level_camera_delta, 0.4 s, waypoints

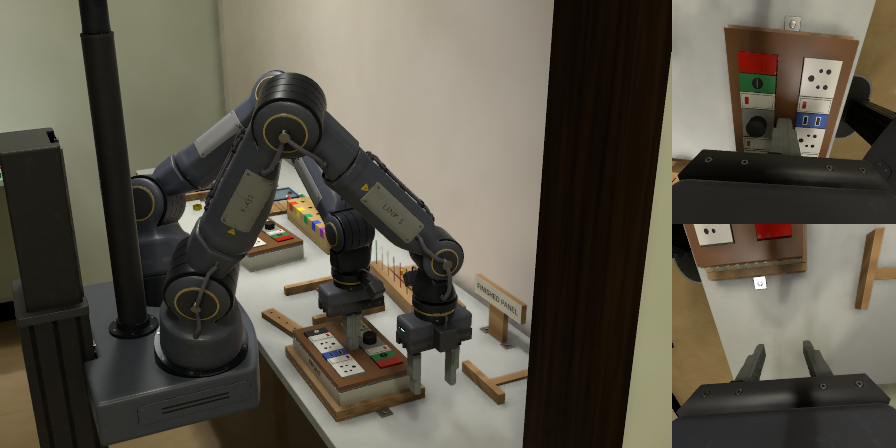R 139 707 1122, 0 100 0, 91 0 40, 54. L 12 744 1318, 0 100 0, -92 0 -40, 0. Base. Camera 1576, -1 36 93, 100 2 0

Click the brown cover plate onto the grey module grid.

R499499500500500500500 L495432510500500500540 B500500500
